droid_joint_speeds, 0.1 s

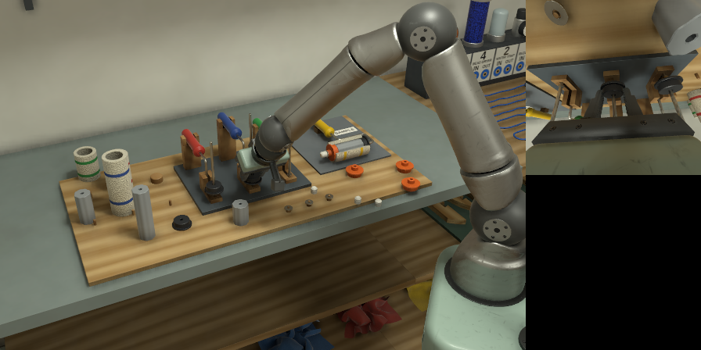R joints 8 24 8 114 -68 30 101, 594 -106 71, 44 -43 -79, 71 71 0, 36. Torso joints 467. Base. Camera 144 995 825, 30 -79 -54, -94 -35 -1

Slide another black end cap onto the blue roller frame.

[0.04, -0.08, 0.05, -0.01, 0.14, 0.05, -0.16, 0.76, 0.000, 0.000, 0.000, 0.00]
